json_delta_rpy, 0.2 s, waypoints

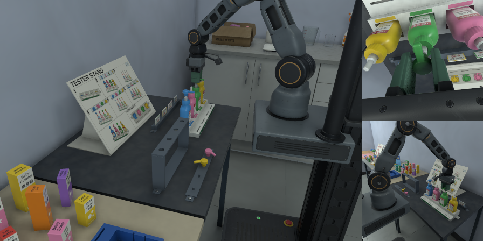R 446 -182 183, 0 0 -100, 7 100 0, 25. Base. Camera 229 1121 609, 19 -88 -44, -97 -22 2

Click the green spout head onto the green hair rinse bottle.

{"arm": {"position": {"x": 0.0, "y": 0.0, "z": 1.9}, "grip": 0.45}, "base": {"forward": -0.1, "left": 0.0, "turn_left": 0.0}}
